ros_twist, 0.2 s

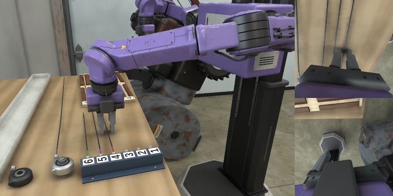R 326 -278 126, 0 0 -100, 0 -100 0, 94. L 628 189 18, -1 -14 -99, -99 10 0, 20. Camera 751 815 367, -34 -86 -38, -93 37 0

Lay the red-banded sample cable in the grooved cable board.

right_twist: {linear: {x: 0.000, y: 0.000, z: 0.000}, angular: {x: 0.00, y: 0.00, z: 0.00}}
right_gripper: {position: 0.094}
left_twist: {linear: {x: 0.000, y: 0.000, z: 0.000}, angular: {x: 0.00, y: 0.00, z: 0.00}}
left_gripper: {position: 0.020}
